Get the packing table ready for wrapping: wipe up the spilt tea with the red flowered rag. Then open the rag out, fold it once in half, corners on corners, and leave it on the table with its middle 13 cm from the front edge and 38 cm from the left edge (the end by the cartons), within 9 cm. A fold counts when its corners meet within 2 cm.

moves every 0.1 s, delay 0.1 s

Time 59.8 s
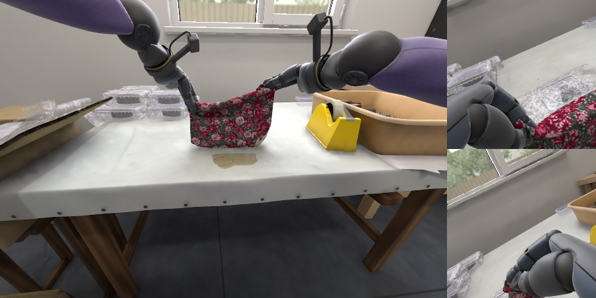C528 R530516360423541549553500584000t518539606i526542607m507542607e606511267 L479529358534594505513500401000t516465605i526459607m507459607e419470276 E494527

R502515478 L501511483
R502515478 L501510484
R501517479 L501511485
R501517480 L501512485
R502517480e505509487 L501512485
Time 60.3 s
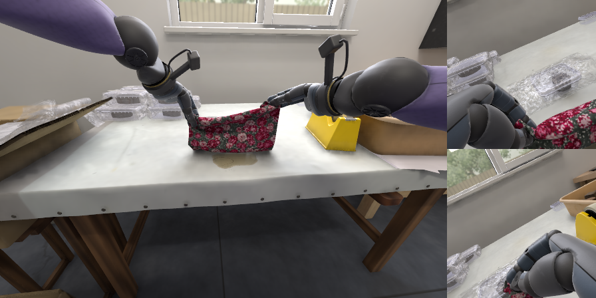C528 R531525349423541549553500585000t518539606i526542607m507542607e610517259 L479535350534594505514500401000t516465605i526459607m507459607e415471275 E494527

R502518480e505508486 L501512485
R502518480e504508486 L501511485
R502517480500500499500e504508487 L501511484500500499500
R501518480499500498500e504507488 L501511484500500498500
R501518480498500498500 L501510485500500498500
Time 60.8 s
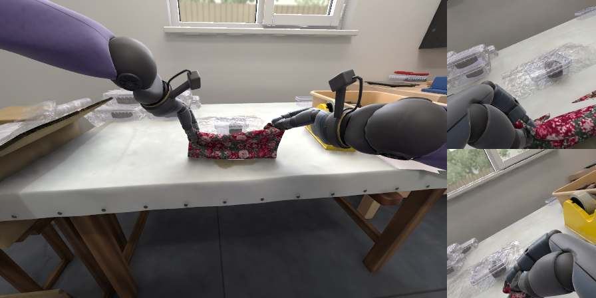C528 R532536338423542549553499585000t518539606i526542607m507542607e613522251 L480543342535594505514500401000t516465605i526459607m507459607e411475274 E494527

R501518480498500497500 L501509485500500498500
R502518480498500496500 L501510484500500497500e494508497
R501516482498500497500 L501509485501501497500
R501514484498500497500 L501508487501500498500
R501510488 L500506490500500498500
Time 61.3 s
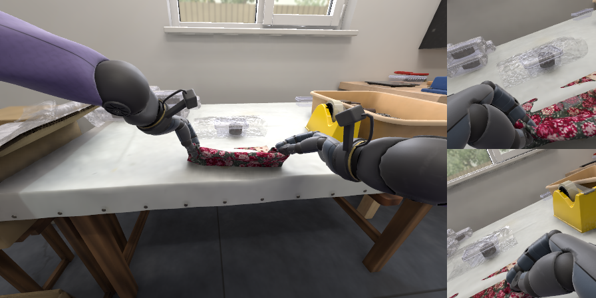C528 R533546328426548547553500585000t518539606i526542607m507542607e614524244 L481548335539592505513500401000t516465605i526459607m507459607e407480272 E494527

R501506493499500499500 L500503494
R500502496
R499500498500500499500 L500499498
hold
hold
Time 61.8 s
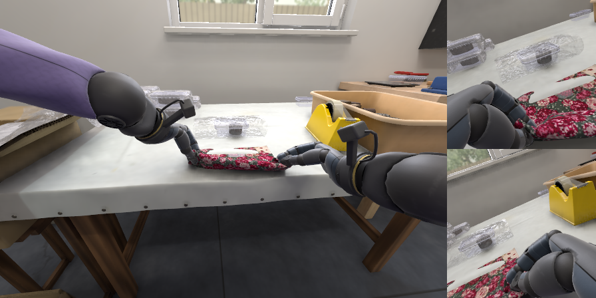C528 R533549325427550546553500585000t518539606i526542607m507542607e615525243 L481550333540591505513500401000t516465605i526459607m507458607e406481272 E494527

hold
hold
R500498499 L499499499
hold
hold
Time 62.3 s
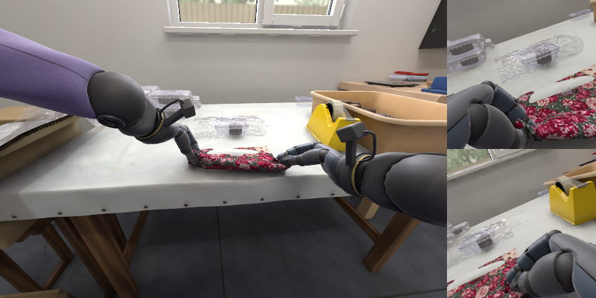C528 R533549325427550546553500585000t518539606i526542607m507542607e615525243 L481550333540591505513500401000t516465605i526459607m507458607e406481272 E494527

hold
hold
hold
hold
R499499499 L498499500
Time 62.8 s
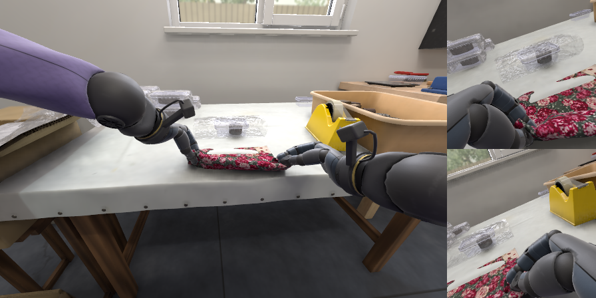C528 R533549325427550546553500585000t518539606i526542607m507542607e615525243 L481550333540591505513500401000t516465605i526459607m507458607e406481272 E494527

R497499499 L497499500
R494499499 L494499499
R491500499 L491499498
R489500498e492505506 L489500498
R488500498e491505507 L488500499
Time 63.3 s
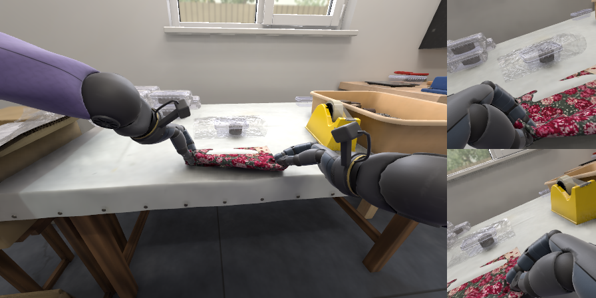C528 R531550325427550546553500585000t518539606i526542607m507542607e612527244 L478550333540591505513500401000t516465605i526459607m507458607e404481271 E494527

R487500498e490505506 L487500499
R487500498500499500500 L487499498
R487499498500498500500 L486499498
R487499498500497500500 L487499498
R488499498500497500500 L487499498500499500500e494497497
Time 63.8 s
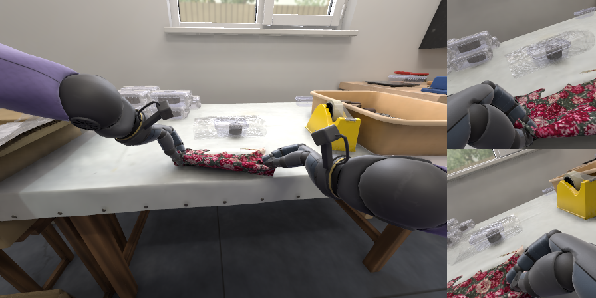C528 R524550325426550545552500586000t518539606i526542607m507542607e608529247 L471551333540591505513500401000t516465605i526459607m507458607e399481268 E494527

R488499498500497500500 L487499498e493496496
R487499498500497500500 L487498498500499499500e493498496
R487499498500496500500 L486499497
R487498498500496500500 L487499497
R488498498501496500500 L487498498
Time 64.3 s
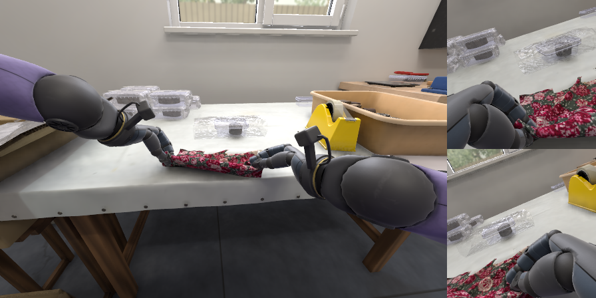C528 R517550324423550540546500589000t518539606i526542607m507542607e604530249 L464551332541591506515500401000t516465605i526459607m507458607e394480265 E494527

R488499498501496500500 L487498498
R487499498500497500500 L487499498500499500500
R487498498500497500500 L487499498
R488499498500496500500 L487499498
R488499498500496500500e494498508 L487498497501499499500
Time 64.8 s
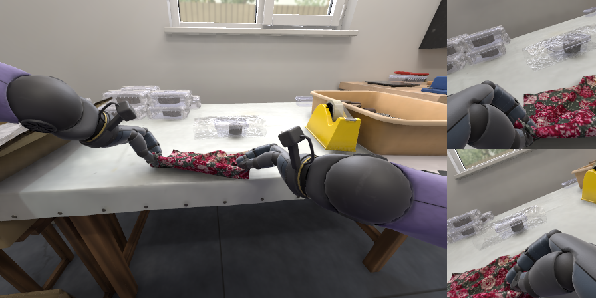C528 R510550324421550535540500592000t518539606i526542607m507542607e601531251 L457551332541591506515500401000t516465605i526459607m507459607e389479262 E494527

R487498498500497500500e493498509 L487498497
R487498498500497500500 L487499497
R488498498500496500500 L487499498
R488499498500496500500 L487498498
R488499498500496500500 L487498498500499500500e496495497
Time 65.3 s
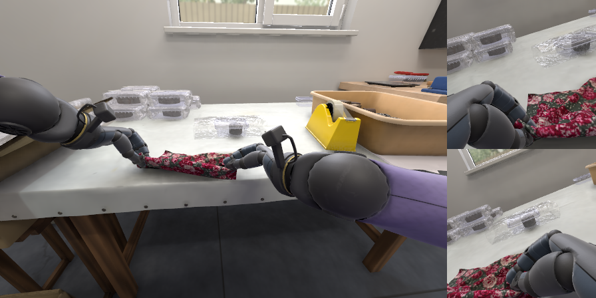C528 R503550323419550529534500594000t518539606i526542607m507542607e597531255 L450551331542590507516500401000t516465605i526459607m507459607e385479258 E494527

R487499498500496500500 L487499497
R487498498500497500500 L487499498
R488498498501497500500 L487499498500499499500
R488499498501496500500 L487499498
R488499498500496500500 L488499497
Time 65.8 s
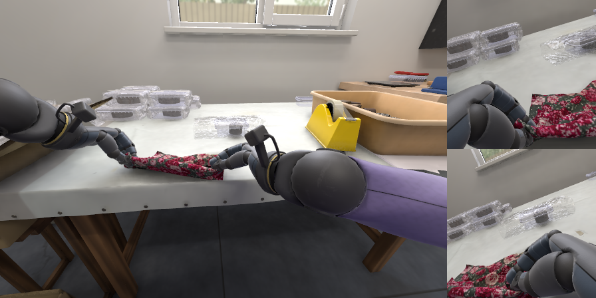C528 R496550322417550524528500596000t518539606i526542607m507542607e593531257 L443551330543590508518500402000t516465605i526459607m507459607e381478255 E494527

R488498498500497500500 L487498498
R489499498500497500500 L489498498
R491499498500497500500 L491499498500499500500
R494498499500498500500 L494499498
R497498499 L496499498
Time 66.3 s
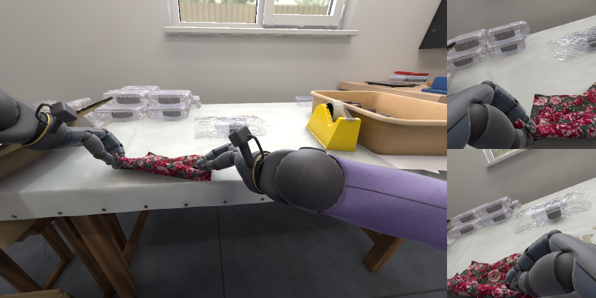C528 R490550322416550519522500598000t518539606i526542607m507542607e589531259 L437551330543590508519500402000t516465605i526459607m507459607e379477252 E494527

R499499499
hold
hold
hold
hold
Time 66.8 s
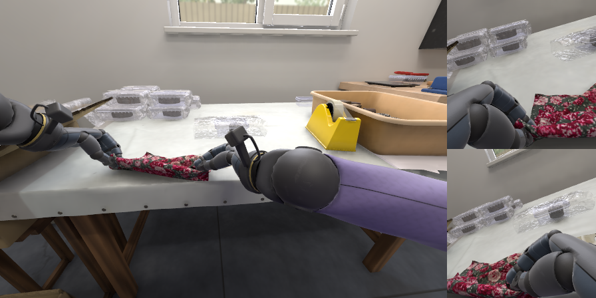C528 R489550322416550519522500598000t518539606i526542607m507542607e589531259 L436551329543590508519500402000t516465605i526459607m507459607e378477252 E494527

hold
L501498499
hold
hold
L501499499
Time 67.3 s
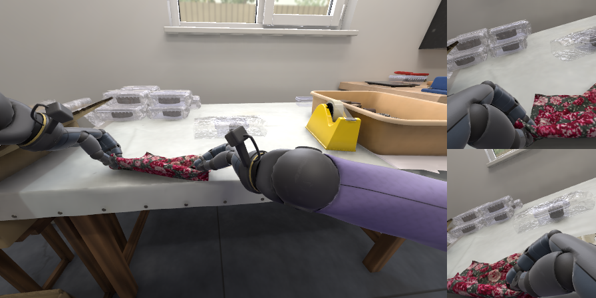C528 R489550322416550519522500598000t518539606i526542607m507542607e589531259 L436551329543590508519500402000t516465605i526459607m507459607e379477252 E494527

hold
Lt505469482i500522484m500513492
L500498499t503480490i500512490m500504496
Lt502502498i500492498m500488500
Lt501519501i500481500m500476501
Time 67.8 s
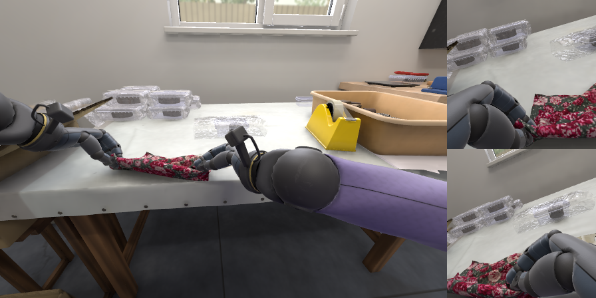C528 R489550322416550519522500598000t518539606i526542607m507542607e589531259 L436551329543590508519500402000t516464605i526457607m507457607e379477252 E494527

L501498499t501524501i500477500m500479501
Li500483500m500484500
Lt500508500i500493499m500493499
hold
hold
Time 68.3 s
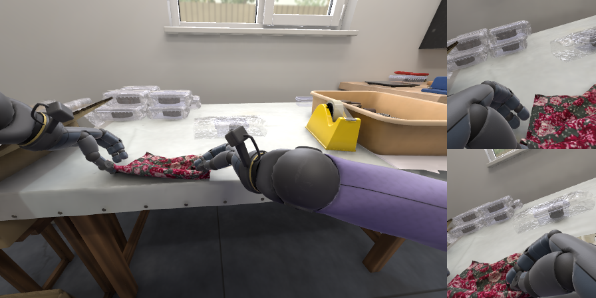C528 R489550322416550519522500598000t518539606i526542607m507542607e589531259 L436551329543590508519500402037t517486606i526434607m507434607e379477252 E494527

hold
hold
L500498499
hold
L500497499
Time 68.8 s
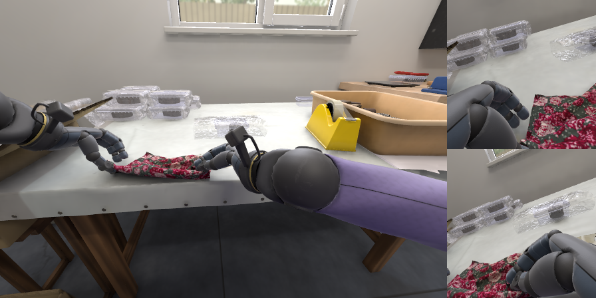C528 R489550322416550519522500598000t518539606i526542607m507542607e589531259 L436550330543590508519500402037t517486606i526434606m507434606e379477252 E494527

hold
L501497499
hold
L500496499
L499495499
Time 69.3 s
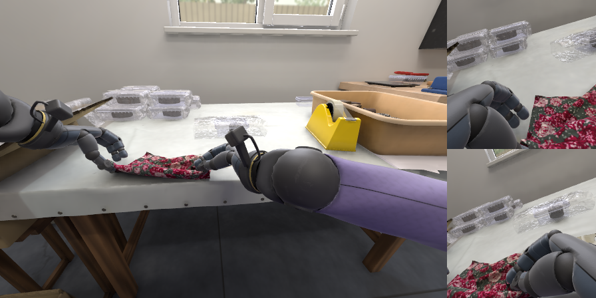C528 R489550322416550519522500598000t518539606i526542607m507542607e589531259 L436550330543590508519500402037t517486606i526434606m507434606e378476252 E494527

L497492499
L496489499
L495487499500500499500
L495486500e500488500
Re500496504 L494485501501500496500e499488498
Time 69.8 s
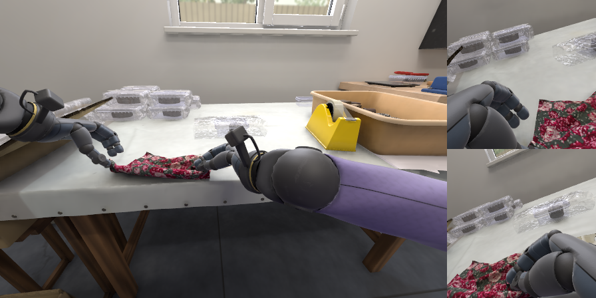C528 R489550322416550519522500598000t518539606i526542607m507542607e589531259 L434545330544590508519500402037t517486606i526434606m507434606e377472250 E494527

L494484502502500493500e498491497
L492484502502500492500e497494496
R500499499 L493486503501500491500e497497496
L495489502501500493500e497500496
L496492501501500495500e498500497
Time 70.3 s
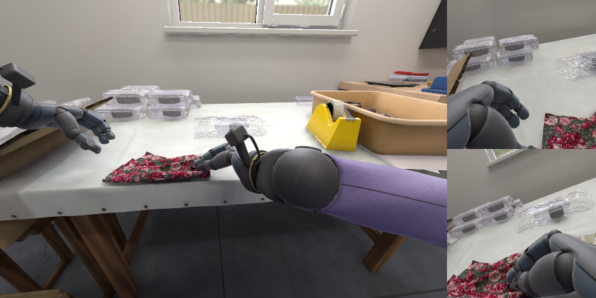C528 R489550322416550519522500598000t518539606i526542607m507542607e589530260 L430537332555583510519499402037t517486606i526434606m507434606e375469247 E494527

L499495500
hold
hold
hold
L503500498500500502500
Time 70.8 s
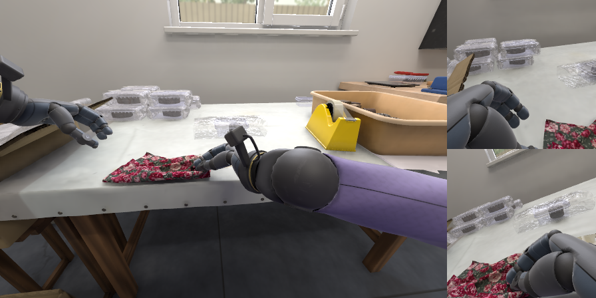C528 R489550322416550519522500598000t518539606i526542607m507542607e589531260 L430536332558581510519500402037t517486606i526434606m507434606e374469247 E494527

L505502498499499505500
L509503499498498509500
L513504500497498513500
L515505501497498515500
L516506500496498516500
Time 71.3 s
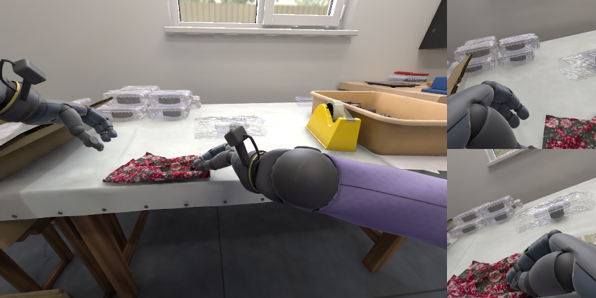C528 R489550322416550519522500598000t518539606i526542607m507542607e589531260 L433539332544589509521499402037t517486606i526434606m507434606e378470251 E494527

L516505500496497516500e524491524
L515505500497497516500
L514506501497498515500
L513508500497498514500
L512508500498498510500
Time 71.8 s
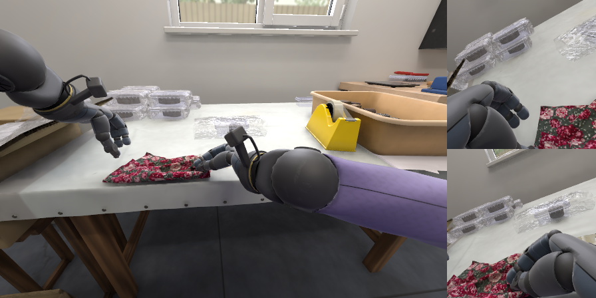C528 R489550322416550519522500598000t518539606i526542607m507542607e589531260 L440543333516599504526499403037t517486606i526434606m507434606e391467263 E494527

L510509500499499505500
L506507499
L503504499500500501500
L502501499
L501500499
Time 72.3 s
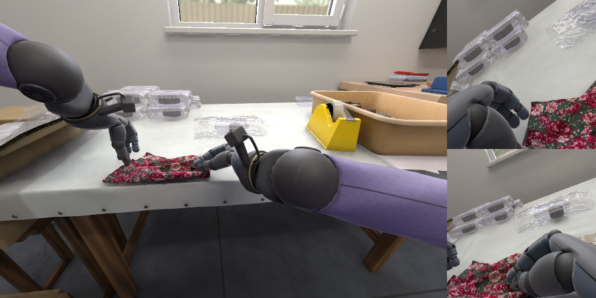C528 R489550322416550519522500598000t518539606i526542607m507542607e589531260 L444547333508600502527500404037t517486606i526434606m507434606e395468266 E494527

hold
hold
L500500500t500496500i500504500m500504500
L500501502t500491499i500505499m500503500
L500503503t500496500i500504500m500504500
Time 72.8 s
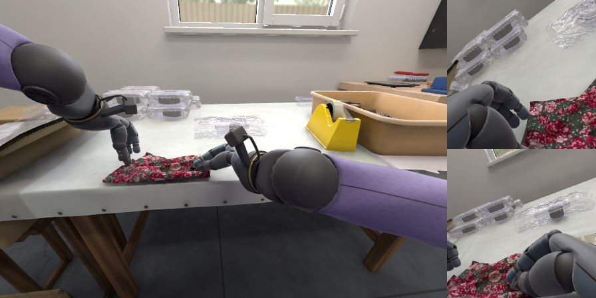C528 R489550322416550519522500598000t518539606i526542607m507542607e589531260 L444548333508600502527500404033t517484606i526435606m507435606e395469266 E494527

L499505502t500490498i500506498m500503499
L499506501t500501500i500500501m500499500
L500506500i500500501m500500501
L501505499i500499501m500499501
L501503499
